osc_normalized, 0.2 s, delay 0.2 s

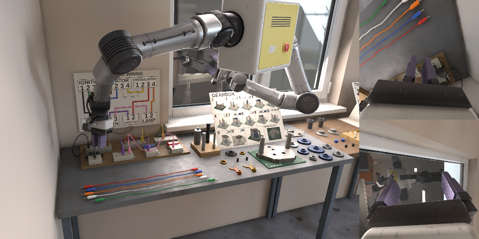R 283 -63 1185, 85 20 48, -52 38 76, 94. L 329 564 915, -4 13 -99, 93 38 1, 17. Base. Camera -616 1082 1411, 65 -67 -35, -71 -70 3

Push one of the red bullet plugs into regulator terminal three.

[0.000, 0.000, 0.000, 0.000, 0.000, 0.000, -1.00, -0.071, 0.025, -0.075, 0.220, 0.035, -0.231, 0.64, 0.000, 0.000, 0.000]
